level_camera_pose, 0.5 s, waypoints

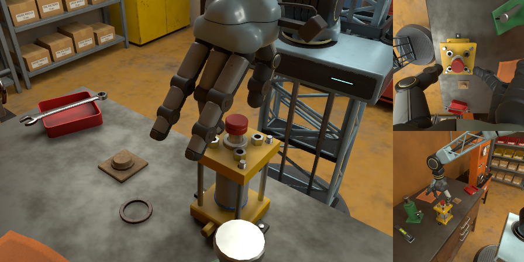R 58 278 443, 1 100 -1, -66 0 -75, 69, tips 0 -49 175, 30 125 157, 0 44 175, -30 124 158. Base. Camera 1398, 0 58 81, 100 0 0
R515569361501600499434500425069t500500500i500500500m500500500r500500500 B500500500

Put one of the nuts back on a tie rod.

R515577354495600498403495476035t500517483i500501500m500482485r500501499
